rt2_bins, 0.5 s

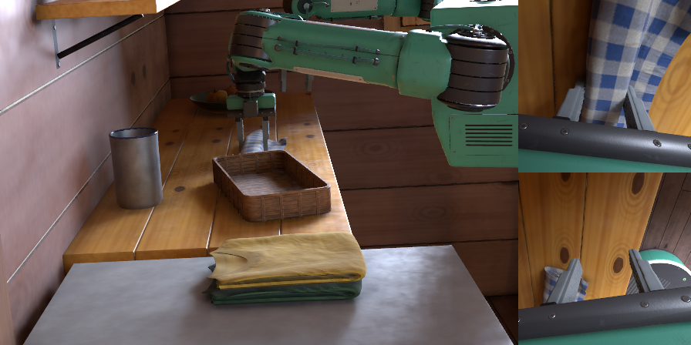R 553 -422 919, 9 2 -100, -81 -58 -9, 60. L 595 -171 819, 0 0 -100, -97 -24 0, 45. Base. Camera -13 1717 1261, 29 -92 -25, -96 -29 -6

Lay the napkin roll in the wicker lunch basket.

0 128 128 128 128 128 128 117 127 132 178 128 128 128 164 128 128 128
